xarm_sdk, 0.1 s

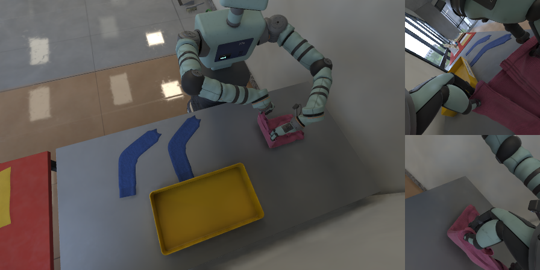R 444 55 170, 0 -7 -100, 3 100 -7, 1, tips 15 35 103, 19 48 105, 5 49 106. L 583 54 170, 6 -7 -100, -7 99 -7, 1, tips 13 -34 103, 18 -48 106, 2 -47 105. Base. Camera 790 -418 998, -36 16 -92, 31 95 4
right.set_servo_cartesian([443.7, 55.2, 169.8, -175.8, 0.0, 178.1])
right.set_gripper_position(8)
right.move_thumb(14.5, 34.9, 102.9)
right.move_index(19.2, 47.8, 105.1)
right.move_middle(4.8, 48.7, 105.5)
left.set_servo_cartesian([582.8, 54.0, 169.7, -175.9, 3.4, -175.8])
left.set_gripper_position(9)
left.move_thumb(13.3, -34.1, 103.3)
left.move_index(17.7, -48.1, 105.5)
left.move_middle(1.9, -46.9, 105.1)
base.move(0.0, 0.0, 0.0)

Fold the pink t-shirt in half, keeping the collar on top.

right.set_servo_cartesian([443.7, 53.8, 169.6, -176.0, 0.1, 178.1])
right.set_gripper_position(0)
right.move_thumb(16.5, 60.2, 89.4)
right.move_index(15.9, 27.9, 95.1)
right.move_middle(4.4, 37.4, 100.0)
left.set_servo_cartesian([582.7, 52.7, 169.2, -176.0, 3.4, -175.8])
left.set_gripper_position(0)
left.move_thumb(16.9, -61.4, 88.5)
left.move_index(16.3, -27.1, 95.2)
left.move_middle(3.9, -36.2, 99.6)
base.move(0.0, -0.1, 0.0)
